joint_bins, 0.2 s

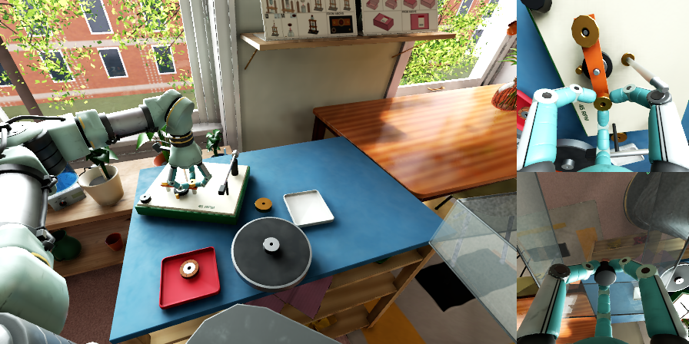R joints 126 60 -94 107 -119 142 87, 398 -333 301, 0 0 -100, 0 100 0, 15, tips 0 -13 144, 14 10 144, -13 10 145. L joints 94 63 -94 90 -123 108 28, 497 428 80, 0 0 -100, 82 58 0, 23, tips 0 19 133, 17 -10 133, -17 -9 133. Torso joints 253. Base. Head 24 38. Camera 105 35 536, 72 32 -62, 41 -91 0

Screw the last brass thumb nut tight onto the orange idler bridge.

128 128 128 128 128 128 128 74 128 128 128 128 128 128 128 128 128 134 128 119 128 133 122 47 13 128 130 128 125 130 128 126 126 128 128 128 128 128 128 128
